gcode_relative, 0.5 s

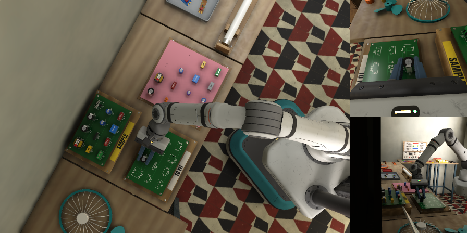R 422 567 43, -33 72 -61, 91 42 0, 23. Camera 373 453 1430, 7 -5 -100, -61 -79 0

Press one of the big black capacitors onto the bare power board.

G91 G1 X0.5 Y0.8 Z0.0 A0.2 B0.0 C0.0 S38.2
